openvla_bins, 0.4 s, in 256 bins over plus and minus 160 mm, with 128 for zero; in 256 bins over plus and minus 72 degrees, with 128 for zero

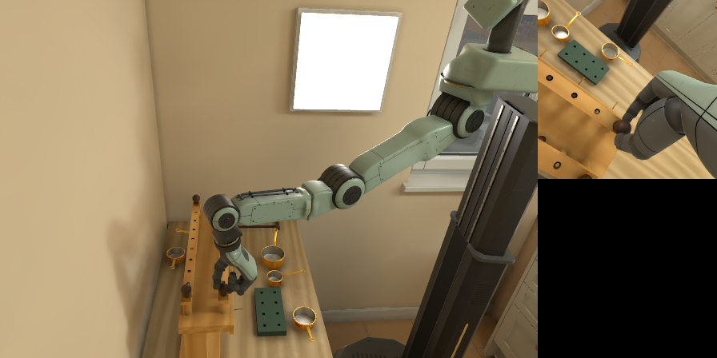R -121 293 1065, -49 78 39, 86 36 35, 9, tips 20 36 148, 21 76 150, 8 53 85, -13 49 76. Base. Camera 1147, 5 -86 -51

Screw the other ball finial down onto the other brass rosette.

127 129 128 125 168 151 0 128 128 128 128 128 128 128 128 125 128 128 126 128 128 128
